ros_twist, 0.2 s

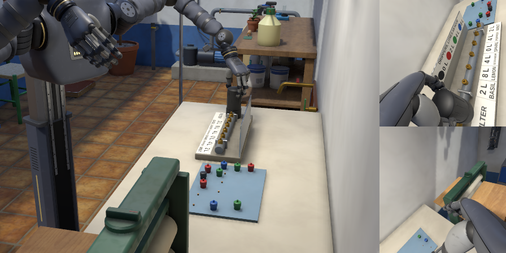R 527 -251 449, 43 61 -67, 76 -65 -11, 96, tips 15 -12 123, 21 106 124, 4 106 125, -13 107 122, -28 104 102. L 402 516 130, 0 0 -100, -94 34 0, 50, tips 16 -11 125, 24 -77 126, 6 -77 125, -10 -43 56, -22 -42 51. Base. Camera 1359 -1049 696, -56 74 -36, 80 61 1

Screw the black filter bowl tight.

right_twist: {linear: {x: 0.000, y: 0.000, z: 0.000}, angular: {x: 0.00, y: 0.00, z: 0.00}}
right_gripper: {position: 0.096}
right_thumb: {thumb_x: 0.000, thumb_y: 0.000, thumb_z: 0.000}
right_index: {index_x: 0.000, index_y: 0.000, index_z: 0.000}
right_middle: {middle_x: 0.000, middle_y: 0.000, middle_z: 0.000}
right_ring: {ring_x: 0.000, ring_y: 0.000, ring_z: 0.000}
right_little: {little_x: 0.000, little_y: 0.000, little_z: 0.000}
left_twist: {linear: {x: -0.001, y: -0.003, z: 0.000}, angular: {x: -0.01, y: -0.01, z: -1.41}}
left_gripper: {position: 0.036}
left_thumb: {thumb_x: -0.006, thumb_y: 0.001, thumb_z: -0.004}
left_index: {index_x: 0.000, index_y: 0.000, index_z: 0.000}
left_middle: {middle_x: 0.000, middle_y: 0.000, middle_z: 0.000}
left_ring: {ring_x: 0.000, ring_y: 0.000, ring_z: 0.000}
left_little: {little_x: 0.000, little_y: 0.000, little_z: 0.000}
cmd_vel: {linear: {x: 0.000, y: 0.000}, angular: {z: 0.00}}
